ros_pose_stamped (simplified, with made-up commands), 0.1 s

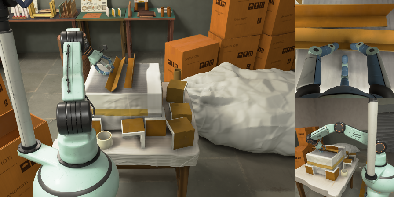R 599 235 166, 27 -64 -72, -94 -1 -34, 35, tips 0 -26 147, 21 12 147, -22 13 147. Base. Camera -614 -577 884, 76 36 -54, 42 -91 -1
pose: {position: {x: 0.5989, y: 0.2346, z: 0.1656}, orientation: {x: 0.617, y: -0.693, z: 0.353, w: 0.119}}
gripper: {position: 0.0350}
thumb: {thumb_x: 0.0000, thumb_y: -0.0259, thumb_z: 0.1468}
index: {index_x: 0.0214, index_y: 0.0124, index_z: 0.1465}
middle: {middle_x: -0.0223, middle_y: 0.0131, middle_z: 0.1466}
base: {forward: 0.0000, left: 0.0000, turn_left: 0.000}

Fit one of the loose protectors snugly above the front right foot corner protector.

pose: {position: {x: 0.5931, y: 0.2458, z: 0.1826}, orientation: {x: 0.617, y: -0.693, z: 0.353, w: 0.120}}
gripper: {position: 0.0347}
thumb: {thumb_x: 0.0000, thumb_y: -0.0260, thumb_z: 0.1467}
index: {index_x: 0.0220, index_y: 0.0129, index_z: 0.1465}
middle: {middle_x: -0.0219, middle_y: 0.0133, middle_z: 0.1466}
